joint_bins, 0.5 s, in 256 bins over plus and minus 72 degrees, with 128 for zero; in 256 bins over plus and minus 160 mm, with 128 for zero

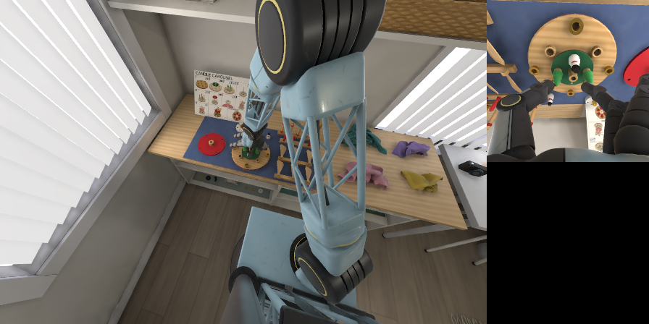R joints -46 31 -11 127 -25 7 -27, 554 312 137, 31 4 -95, 2 100 5, 51, tips 0 -38 176, 30 124 157, 0 36 178, -30 120 161. Torso joints 524. Base. Camera 5 222 899, 49 13 -86, 26 -96 0

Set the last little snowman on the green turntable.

152 133 140 109 159 149 93 86 128 128 128 128 129 127 128 128 128 128 129 128 129 128 128 128
